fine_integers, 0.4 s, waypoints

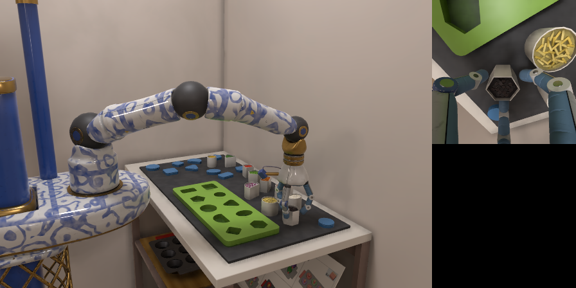R 584 -268 50, 0 0 -100, 84 54 0, 56, tips 0 -36 146, 31 18 147, -31 18 147. Base. Camera -84 -1091 542, 43 86 -27, 89 -45 0
58423,-26776,5016,15126,27494,-48,5558,0,-3593,14621,3103,1771,14652,-3100,1772,14655,0,0,0

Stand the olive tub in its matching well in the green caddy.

58507,-26858,4852,15125,27495,-50,4968,0,-3193,14621,2703,1571,14652,-2700,1572,14655,5,-3,0
